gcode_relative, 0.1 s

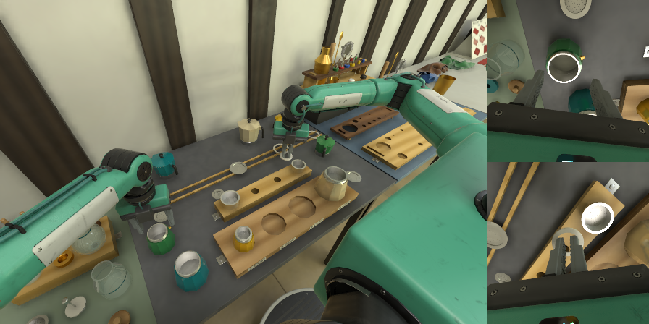R 524 -144 112, 1 0 -100, -69 -72 0, 8. L 500 336 106, -1 0 -100, -27 -96 0, 68. Base. Camera 109 314 619, 62 -40 -68, -55 -84 0

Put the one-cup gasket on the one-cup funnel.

T1 G91 G1 X-11.4 Y21.1 Z2.1 A0.0 B0.0 C0.0 S11.0
T2 G91 G1 X0.6 Y1.0 Z-4.5 A0.0 B0.0 C-0.3 S67.9
